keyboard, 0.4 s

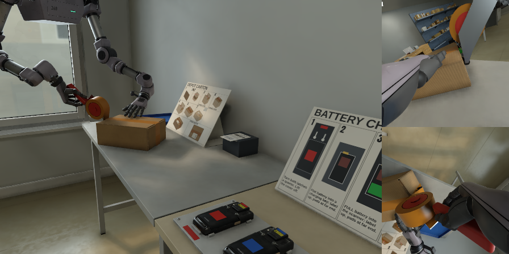R -546 233 1377, 89 27 37, -31 95 7, 16, tips 24 30 124, 22 64 126, 5 58 124, -11 43 113, -23 23 87. L -320 359 1451, -24 94 -24, 7 26 96, 29, tips 56 -104 75, 30 -142 99, 5 -154 99, -20 -145 97, -44 -122 85. Base. Camera 434, 0 26 96, 100 -1 0

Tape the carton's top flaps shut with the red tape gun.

R> d24 r17 s10 i3 j9 x15 ring 0 -4 -3 little 0 -1 -3 L> middle 0 1 1
